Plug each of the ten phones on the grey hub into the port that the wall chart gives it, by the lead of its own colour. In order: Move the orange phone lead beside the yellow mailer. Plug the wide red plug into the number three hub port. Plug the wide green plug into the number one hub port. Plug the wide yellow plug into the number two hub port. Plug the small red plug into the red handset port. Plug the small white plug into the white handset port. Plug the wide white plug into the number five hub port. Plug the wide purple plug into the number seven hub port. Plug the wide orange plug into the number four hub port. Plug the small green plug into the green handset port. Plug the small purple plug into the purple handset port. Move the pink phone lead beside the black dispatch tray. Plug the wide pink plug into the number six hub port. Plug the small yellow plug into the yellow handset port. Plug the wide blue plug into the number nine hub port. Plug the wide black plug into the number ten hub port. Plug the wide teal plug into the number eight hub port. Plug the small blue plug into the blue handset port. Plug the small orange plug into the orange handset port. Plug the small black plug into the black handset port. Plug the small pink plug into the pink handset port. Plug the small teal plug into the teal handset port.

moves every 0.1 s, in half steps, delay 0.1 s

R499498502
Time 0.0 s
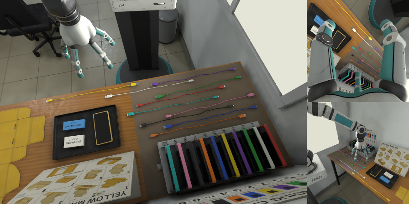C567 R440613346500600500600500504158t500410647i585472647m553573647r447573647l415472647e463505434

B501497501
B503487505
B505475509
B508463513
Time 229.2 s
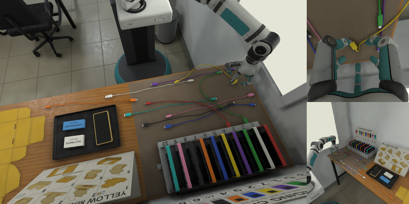C567 R610680366507600505575491565073t500455647i542486647m526536646r474536646l457486646e528596427

R483478539497470497500
R481482542498466499500
R483488541498464499500
R486494543497464497500
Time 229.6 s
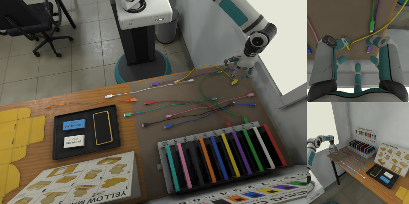C567 R607677374508600505558491581073t500455647i542486647m526536646r474536646l457486646e524585433

R484496543497466497500
R481498542497466497500
R483498541498466499500
R484496543498466499500
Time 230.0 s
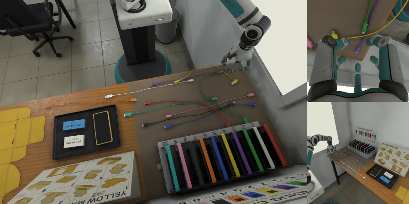C567 R604677382509599505537492592073t500455647i542486647m526536646r474536646l457486646e522579437

R484496543497464497500
R483498541497464497500
R483500541497466497500
R485504541497468497500
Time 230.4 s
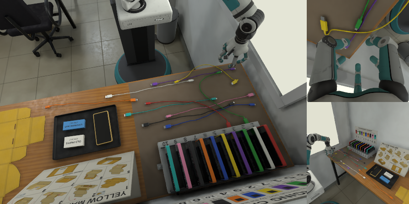C567 R601677391510599505511494599073t500455647i542486647m526536646r474536646l457486646e519573441

R486506536498470499500
R487508530500476498500
R489506523500482498500
R491504521498484499500
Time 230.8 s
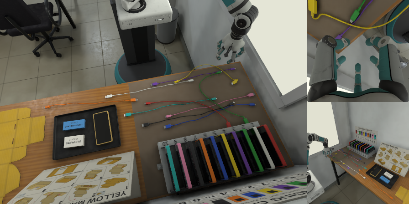C567 R599678399511599506489495599073t500455647i542486647m526536646r474536646l457486646e517569445

R492504518498486499500
R495502512500492500500
hold
hold
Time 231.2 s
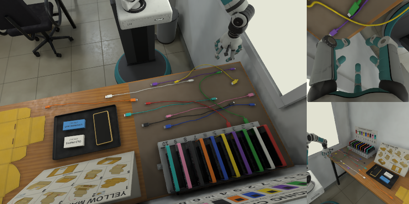C567 R598680402510599506479496598073t500455647i542486647m526536646r474536646l457486646e516568446

hold
R498492500
R498478500e502484500
R498464500e502466500
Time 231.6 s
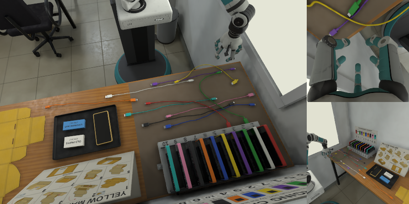C567 R598679402510599506479496598073t500455647i542486647m526536646r474536646l457486646e516567446

R498456500e502458500
R497462503e504462499
R497472503e502474500
hold
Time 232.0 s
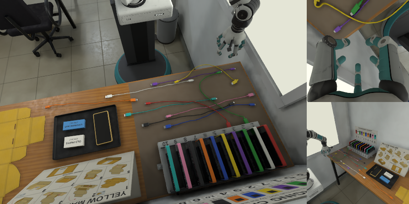C567 R598670402510599506479496598073t500455647i542486647m526536646r474536646l457486646e516558446

R498496500
hold
hold
hold
B504500500
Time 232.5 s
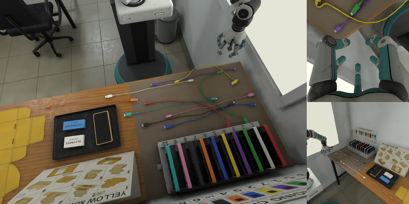C567 R598670402510599506479496598073t500455647i542486647m526536646r474536646l457486646e516558446

B512498500
B523497500
B533495501
B541494501
